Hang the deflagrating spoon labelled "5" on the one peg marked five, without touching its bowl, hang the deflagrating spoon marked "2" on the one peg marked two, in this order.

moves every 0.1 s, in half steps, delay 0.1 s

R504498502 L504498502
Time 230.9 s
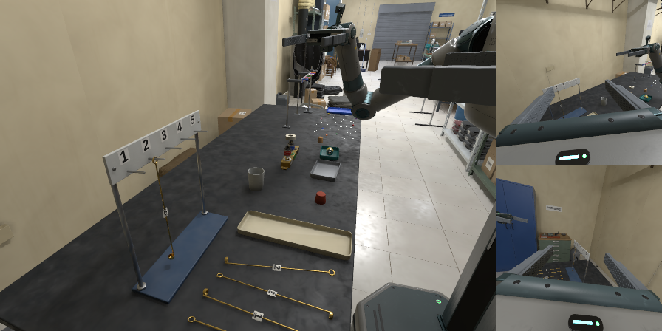C526 R541506471431507428428501570128e629572539 L544508323441507581581497559128e631573272

L497500506
L491506509498498498490
L472518519494494495500
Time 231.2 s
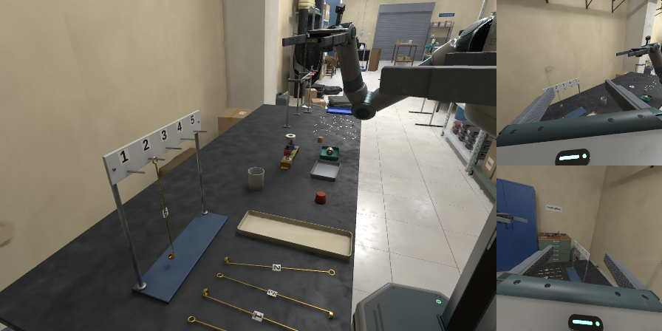C526 R541506471431507428428501570128e629572540 L544508323441507581581497559128e631573272

L453532531491490491490
L429548543487486487500
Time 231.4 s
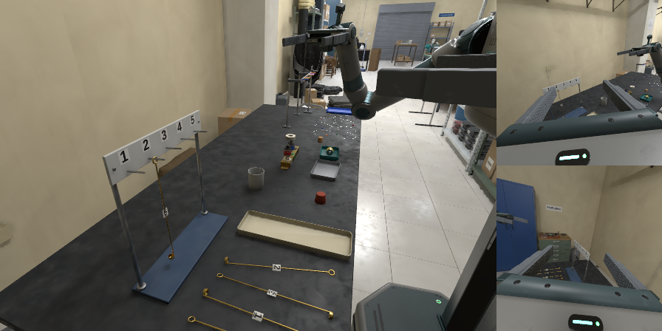C526 R541506471431507428428501570128e629572540 L542510324441508580580496560118e631573272

L410560553486482484490
L399568560484480482500
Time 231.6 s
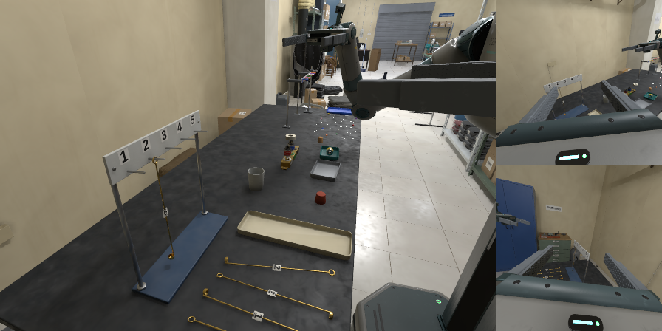C526 R541506471431507428428501570128e629572540 L537513327438513578578496562108e630571271

L395570562484478482490
L395572562484478482500
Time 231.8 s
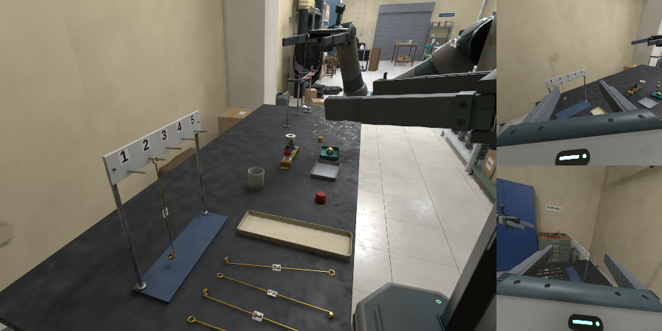C526 R541506471431507428428501570128e629572540 L528519332435519574574495567098e628568269

L395572562484476482490
L395572562486476482500
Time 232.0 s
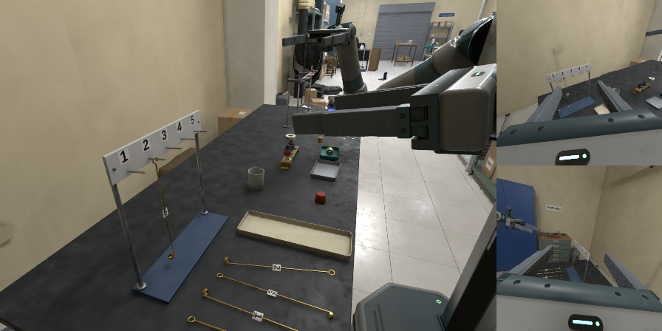C526 R541506471431507428428501570128e629572540 L519525337432526569570494571089e624563267

L395572562486476484490
L397572560486478484500e400454516
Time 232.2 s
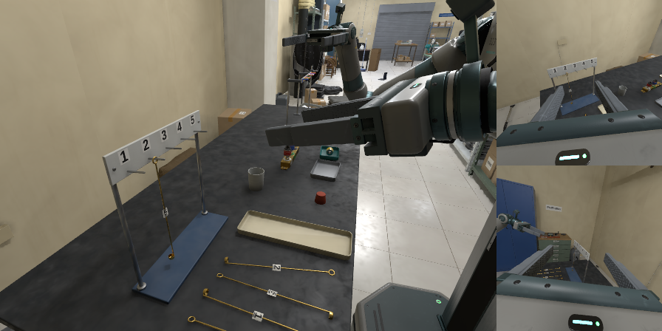C526 R541506471431507428428501570128e629572540 L510531342430533563565493576079e618557265

L400570558485478486500e391486541
L400570556487478487490
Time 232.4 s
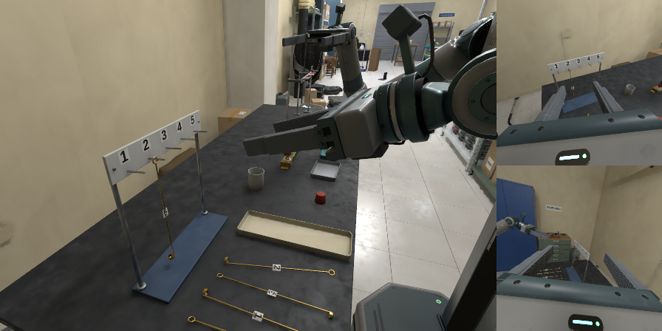C526 R541506471431507428428501570128e629572540 L502537347428538558560494580069e611552265

L400570558487478487500
L397570562487478487490
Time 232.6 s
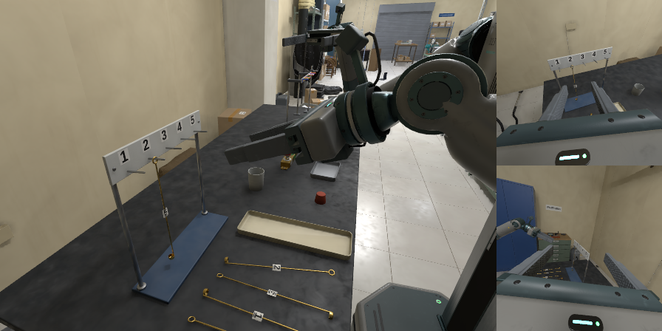C526 R541506471431507428428501570128e629572540 L493543351426543552555494583059e602553269

L397568564487478487500
L401566562487480489493
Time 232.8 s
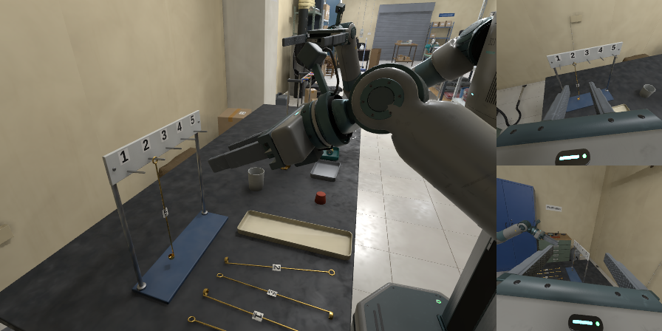C526 R541506471431507428428501570128e629572540 L485549356425548546550495587049e593556277

L412560557489480491500
R504498500 L431548545491484493500
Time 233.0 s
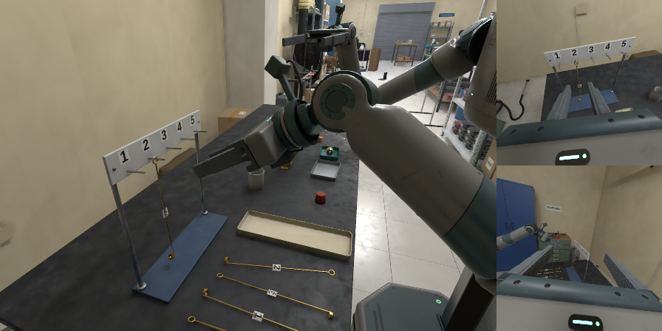C526 R541506471431507428428501570128e629572540 L476555361424552540545496589042e585560286

L452532533492488495500
L472518519
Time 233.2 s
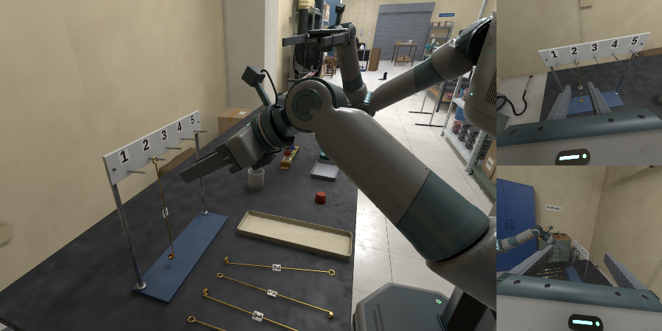C526 R541506471431507428428502570128e629572540 L469560365424555534540498592042e579562294

L487508511498496498500
L496502504500498498497
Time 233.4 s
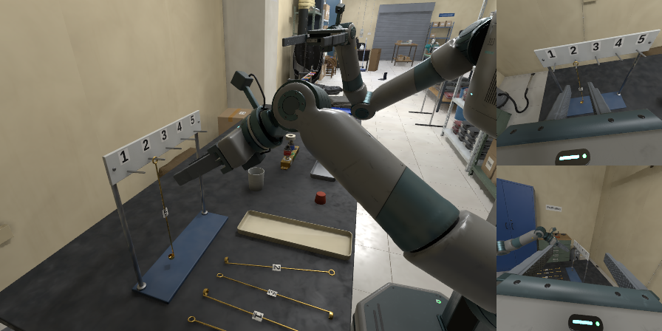C526 R541506471431507428428501570128e629572540 L466562367424557532538499593042e576563298

L500500502500498500497
L502500502500500500497
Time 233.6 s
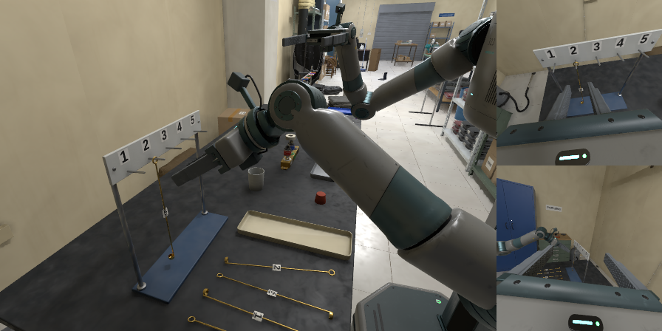C526 R541506471431507428428501570128e629572540 L465562367424557531537499593042e575563299

hold
hold
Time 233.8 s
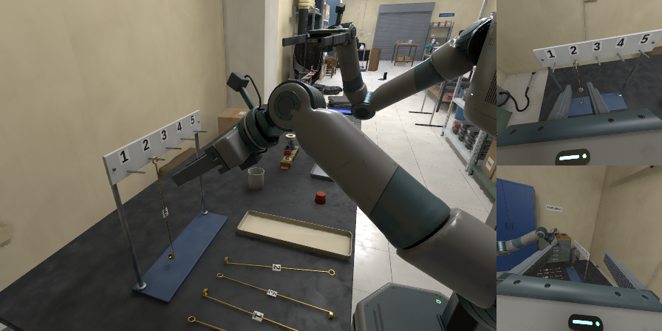C526 R541506471431507428428501570128e629572540 L465562367424557531537499593039e575563299

L502496500
hold
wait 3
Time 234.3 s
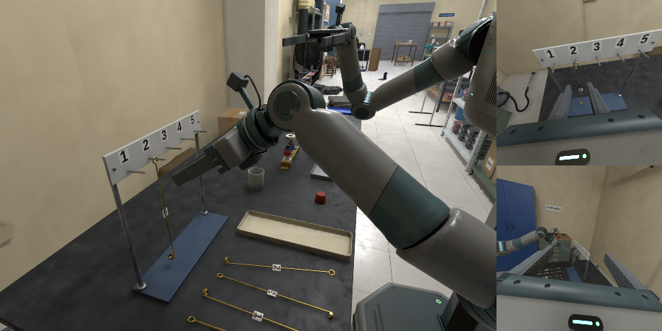C526 R541506471431507428428501570128e629572540 L465562367424557531537499593039e575563299

L506496501
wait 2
L504496500
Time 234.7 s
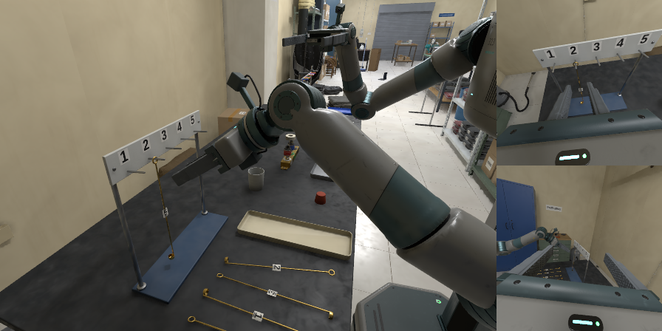C526 R541506471431507428428501570128e629572540 L465562367424557531537499593039e575563299

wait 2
L496500504
L485506507500500500495
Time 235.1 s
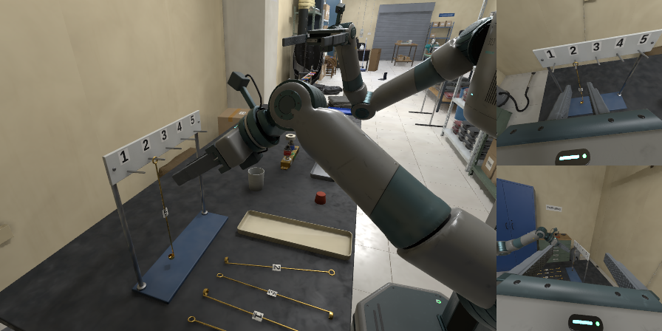C526 R541506471431507428428501570128e629572540 L465562367424557531537499593039e575563299

L466514515
L452522519500500500494
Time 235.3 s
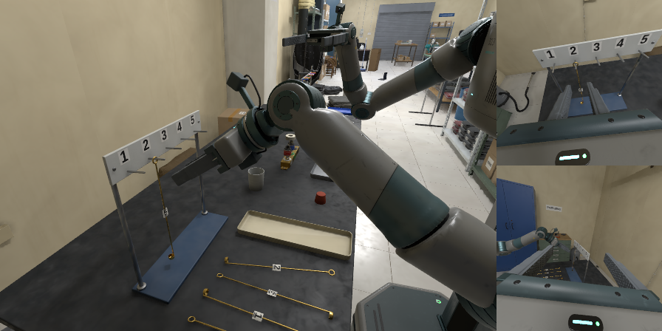C526 R541506471431507428428501570128e629572540 L465563368424557531537499593036e575563300

L441524522
L443526522500498500497
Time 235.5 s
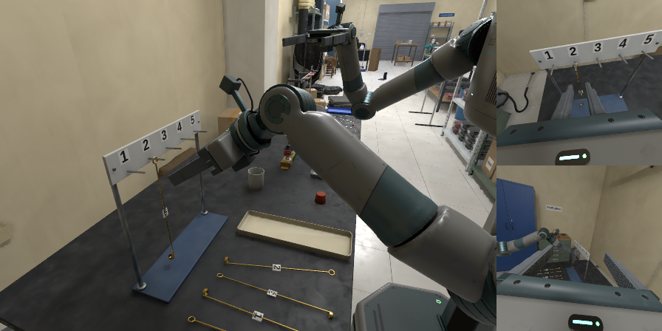C526 R541506471431507428428501570128e629572540 L461564369424557531537499593030e573564302

L448522521
L458518518
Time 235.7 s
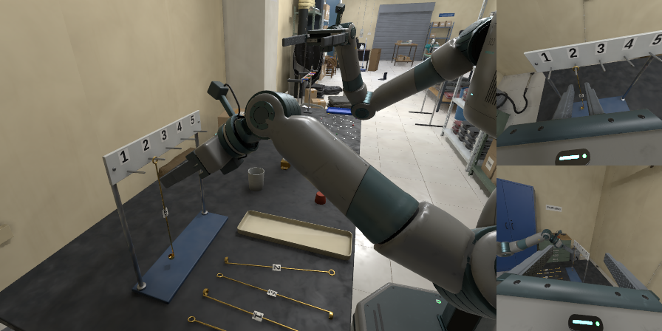C526 R541506471431507428428502570128e629572540 L456567371424558531537499593027e570564306

L469512513500500502500
L479508510
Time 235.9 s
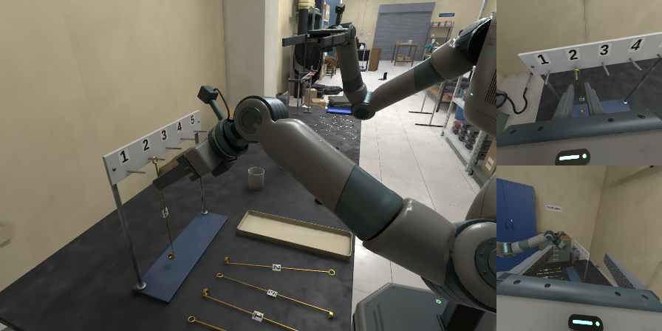C526 R541506471431507428428502570128e629572540 L451569373424558531537499593027e568564309

hold
hold
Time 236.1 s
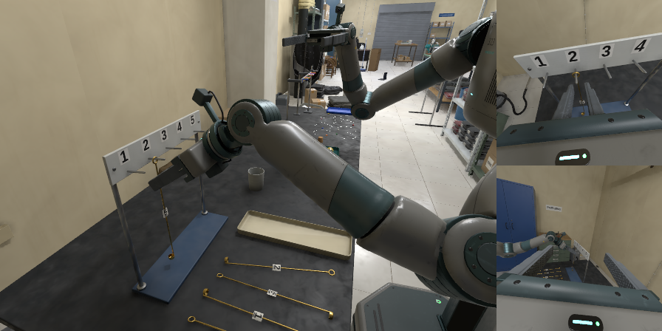C526 R541506471431507428428501570128e629572540 L449570374424557531537499593027e567564311

hold
L502498500500500500473
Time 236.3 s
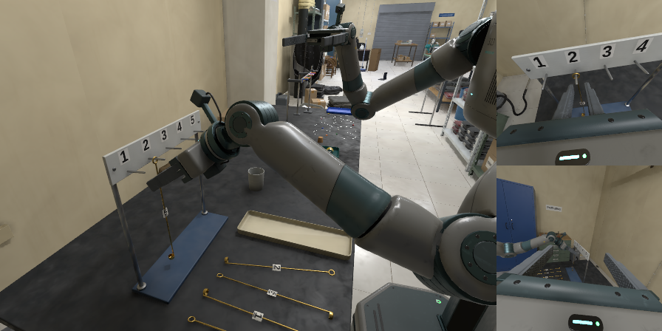C526 R541506471431507428428501570128e629572540 L449570374424557531537499593027e567564312

hold
hold
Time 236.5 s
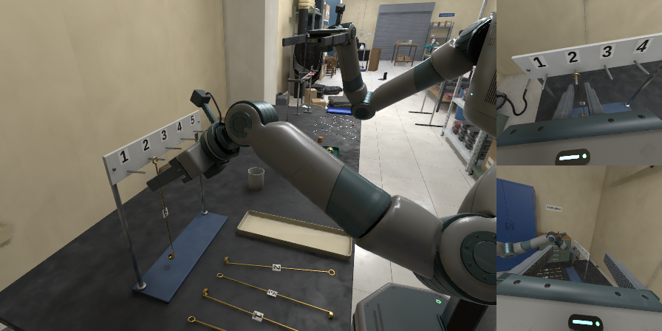C526 R541506471431507428428501570128e629572540 L448570374424557531537499593026e567564312

hold
hold
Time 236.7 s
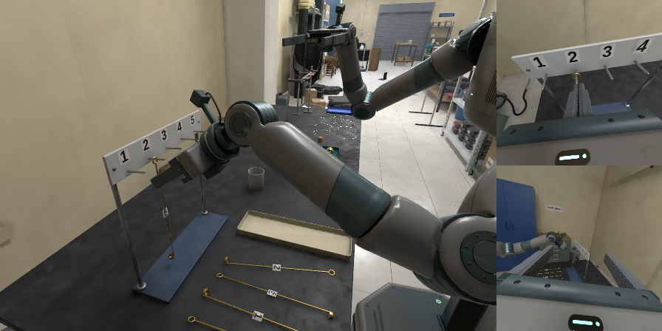C526 R541506471431507428428501570128e629572540 L448570374424557531537499593001e567564312

hold
L504496498
L506496499
L513494495500500502500
L521492494
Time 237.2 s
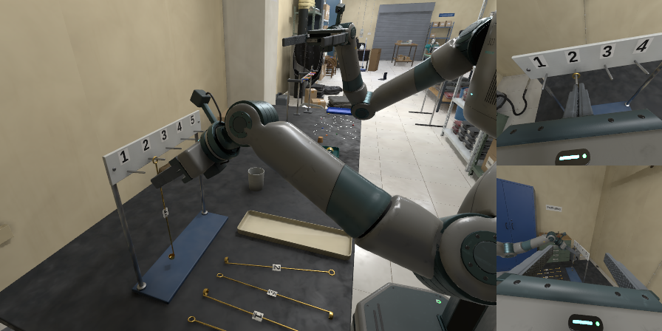C526 R541506471431507428428501570128e629572540 L449570374424557531537499593001e567564312

L529490489
L537490488500500502500
